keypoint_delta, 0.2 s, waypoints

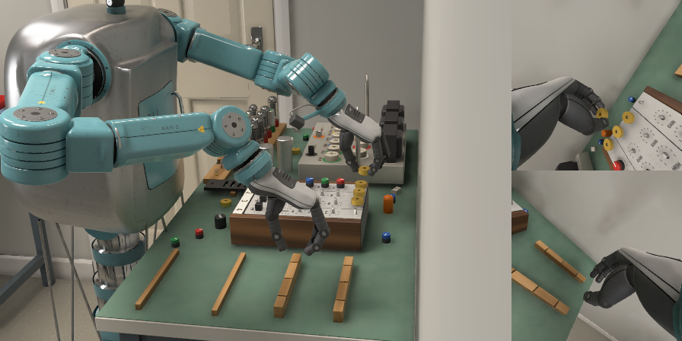R 36 510 988, -1 100 0, 97 1 -23, 30, tips 15 24 124, 24 69 126, 6 69 125. L 191 495 1281, 9 96 25, -93 0 36, 17, tips 16 -30 124, 24 -63 125, 6 -62 125. Base. Camera 643, -2 36 93, 100 6 0

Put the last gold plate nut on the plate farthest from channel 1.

R500500500t500500500i500501500m500500500 L482519463516500492488500502t500486496i499506498m499507497 B500500500
